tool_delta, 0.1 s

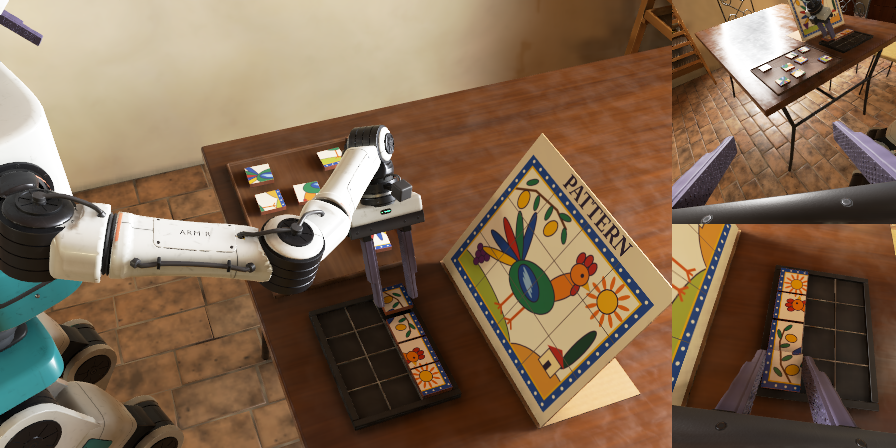R 104 1016 812, 18 84 -51, -94 0 -33, 49. L -597 828 1228, 82 55 -14, -18 2 -98, 128. Camera 1066, 0 72 69, 100 0 0

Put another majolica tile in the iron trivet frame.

R497500504500500500491 L500500500
